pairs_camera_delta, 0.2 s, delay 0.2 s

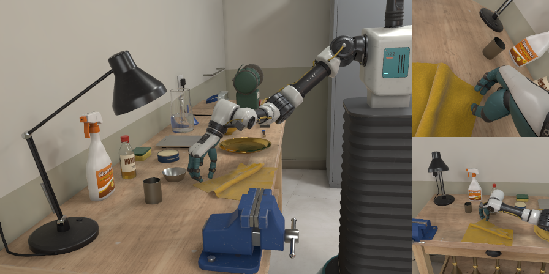R -4 127 1266, 6 96 26, -85 18 -50, 26, tips 15 27 124, 24 67 126, 6 68 126, -9 40 66, -21 39 60. Camera 1362, -6 -96 -26

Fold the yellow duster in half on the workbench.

position x=-2 y=+7 z=+2 rotation rx=-0.4 ry=-0.2 rz=+0.8 grip=+1 thumb thumb_x=+0 thumb_y=+0 thumb_z=+0 index index_x=+0 index_y=+0 index_z=+0 middle middle_x=+0 middle_y=+0 middle_z=-1 ring ring_x=+0 ring_y=+0 ring_z=-1 little little_x=+0 little_y=+1 little_z=-1
